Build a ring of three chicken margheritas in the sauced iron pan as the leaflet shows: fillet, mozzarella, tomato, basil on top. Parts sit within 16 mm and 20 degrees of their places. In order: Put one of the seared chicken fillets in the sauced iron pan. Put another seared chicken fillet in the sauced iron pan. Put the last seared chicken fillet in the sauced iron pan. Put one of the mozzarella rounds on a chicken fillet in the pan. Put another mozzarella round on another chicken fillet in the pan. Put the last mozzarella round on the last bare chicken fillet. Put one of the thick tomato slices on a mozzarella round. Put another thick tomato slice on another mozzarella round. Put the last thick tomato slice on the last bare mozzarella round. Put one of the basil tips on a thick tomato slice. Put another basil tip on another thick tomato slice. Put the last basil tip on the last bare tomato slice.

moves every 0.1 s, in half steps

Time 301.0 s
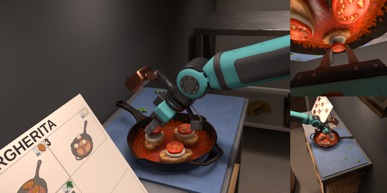C525 R496610427448578534446500416041

R502518498
R502508498
hold
hold
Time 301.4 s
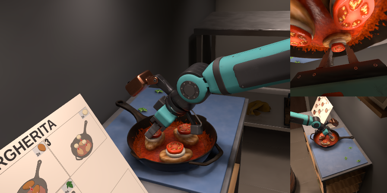C525 R496613427448578534446500416041

hold
R500496500500500500514
R502494500
R502484502
R506472510500498500500
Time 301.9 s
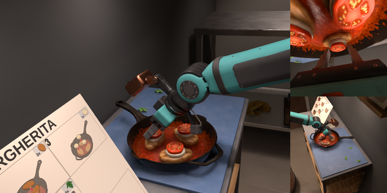C525 R496613427448579534446500416055

R513462534500490500500
R523462562500480500500
R533470593500470500500
R538476613500462500500
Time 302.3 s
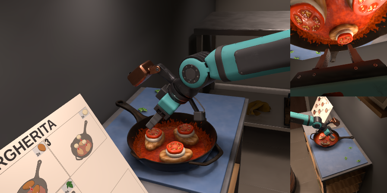C525 R498607435446579529453500412055

R542484624500458500500
R543490628500458500500
R543496628500458500500
R545502629500458500500
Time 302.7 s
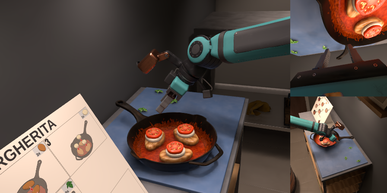C525 R505606455441579516474500403055

R545506629500456502500
R546514627500456502500
R544522626500458502500
R543530622500458500500
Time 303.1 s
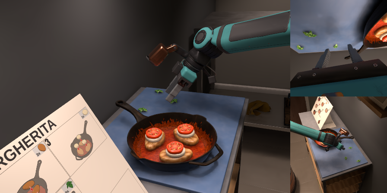C525 R512608476438579501498500400055

R540540607500462500500
R533548589502466500500
R524548559502474500500
R513540534500480500500
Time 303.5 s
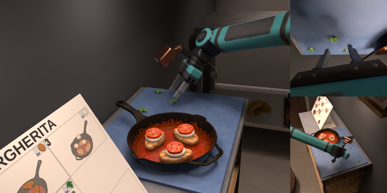C525 R518615492439579489518500402055

R507526514
hold
hold
hold
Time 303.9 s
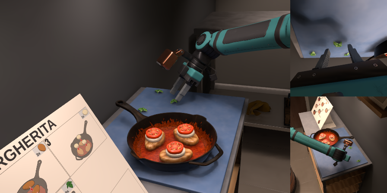C525 R519619494440579486523500403055

hold
hold
R499498496
R497498495
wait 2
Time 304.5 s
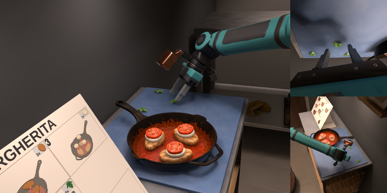C525 R518619493440579486523500403055

hold
R497508495502496500487
R493518494502492500500
R491522494502490500500
R493518494500492500500
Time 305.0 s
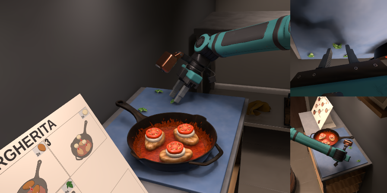C525 R517621493440579484526500403042

R495508495
hold
hold
R498498498500500500479
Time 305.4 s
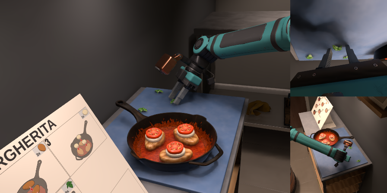C525 R517623493441579483528500404042

hold
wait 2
R500496498
R501486496500500500495
R498470491500498500500
